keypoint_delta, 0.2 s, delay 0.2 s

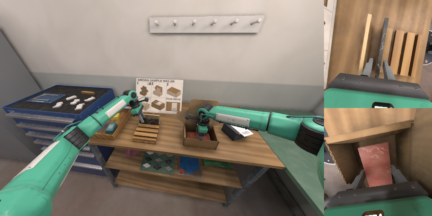R 240 559 483, 0 100 0, 14 0 99, 75. L -141 527 619, 33 94 -6, -14 -1 -99, 30. Base. Camera 593, 0 56 83, 100 0 0

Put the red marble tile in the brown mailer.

R501499500498500485502500515 L500499499504501530495500471 B500500500
